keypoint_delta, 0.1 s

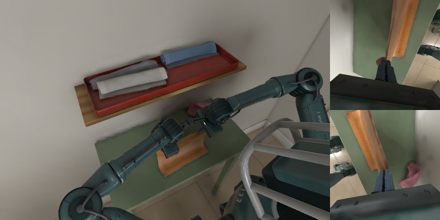R 148 674 485, -14 95 28, -43 -32 85, 4. L -15 675 401, -14 95 28, 42 31 -85, 3. Base. Camera 836, -1 75 67, 100 1 0

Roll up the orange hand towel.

R491524520501502499497498506 L491524519495497507499499499 B500500500
